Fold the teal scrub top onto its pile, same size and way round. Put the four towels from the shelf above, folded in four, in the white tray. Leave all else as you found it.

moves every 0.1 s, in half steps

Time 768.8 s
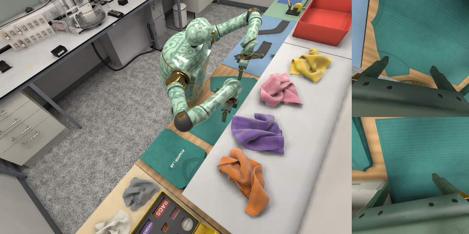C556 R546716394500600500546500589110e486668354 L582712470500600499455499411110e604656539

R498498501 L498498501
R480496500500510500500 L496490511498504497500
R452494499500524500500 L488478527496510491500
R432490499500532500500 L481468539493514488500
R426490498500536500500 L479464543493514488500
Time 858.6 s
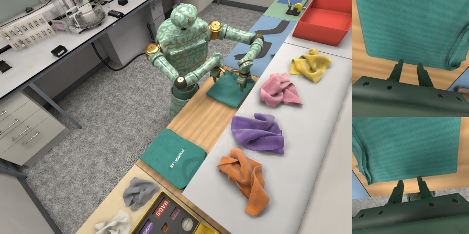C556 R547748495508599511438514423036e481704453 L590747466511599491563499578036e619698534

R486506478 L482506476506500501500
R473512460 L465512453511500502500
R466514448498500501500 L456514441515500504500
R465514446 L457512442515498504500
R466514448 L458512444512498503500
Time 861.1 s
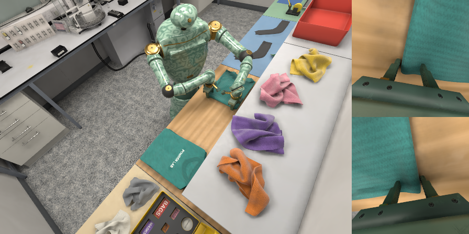C556 R533764473507599510438512423052e461711444 L572763441508599510562488577052e595706502

hold
hold
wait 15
R498504501500500500482 L500504503500500500481
R498506501 L500506503
hold
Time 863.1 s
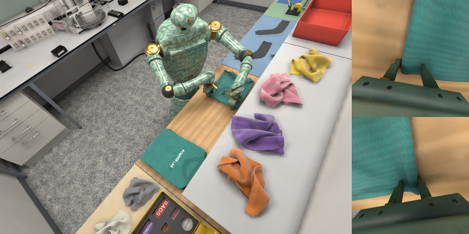C556 R533764473508599510438513423035e460711444 L572763441508599510562487577052e595706502

hold
hold
hold
hold
L499508498500500503500
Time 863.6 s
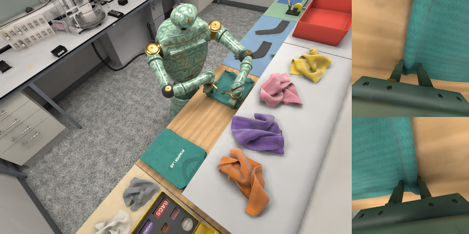C556 R533764473508599510438513423035e460711444 L572763441508599510562487577034e595706502

hold
hold
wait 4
R499508498500500503490 L497506500498500501490
R499508498500500503490 L497506500498500501490
R497506500498500501490 L499508498498500501490
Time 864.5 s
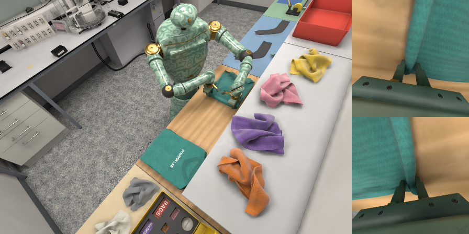C556 R533764473508599510438513423027e460711444 L572763441508599510562487577026e595706502

R496508498498500501490 L500508500500500503490
R499508498498500501490 L498508501501500502490
R500510500500500503490 L500510500500500500491
R500510500500500503491 L500510500500500500490
R498510501500500503493 L498510501500500503490
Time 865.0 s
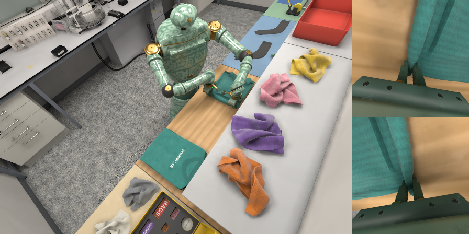C556 R533764473508599510438513423014e461711444 L572763441508599510562487577013e595705502

R498510501498500501493 L498510501500502503494
R497514500500500500495 L498510501500502500494
R499514498501500502495 L500512500500500500495
R499514498500500503495 L500512500501500502495
hold
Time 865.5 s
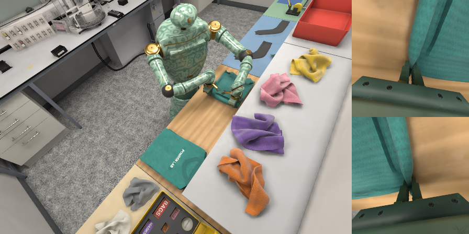C556 R533763473508599510438513423009e461711444 L572762441508599510562487577007e595705502

R497514500
hold
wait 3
R501492504 L502490506494500499500
R503470510498500504500e516484501 L504468512490500497500
R506454515495500504500e523474500 L509454516489500496500
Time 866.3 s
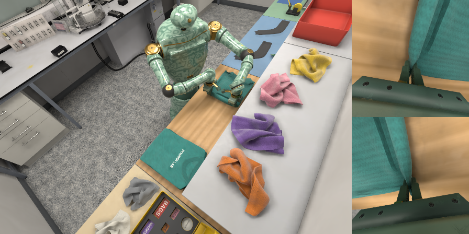C556 R533761474507599509437511423008e462709444 L573760442509599507563489577007e598704504

R508446517495500504500 L509446516491500494500
R506446518497500502500 L508446517490500493500
R507446520 L509448518490500493500
R507448520498500501500 L510448520491500492500
R508448521 L510446520491500492500
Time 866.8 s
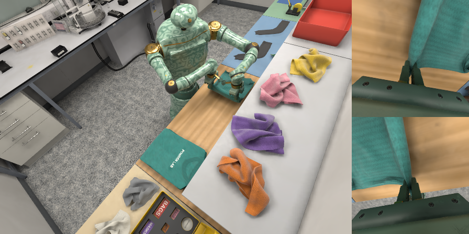C556 R535747478505600506437508423008e468700444 L575746446515599497562493578007e605696509

R510448520 L508448521488500491500
R508448521 L508448521488500491500
R508448521500500503500 L509448518491502492500
R507448520 L509448518492502493500
R506448518 L508448517495500496500
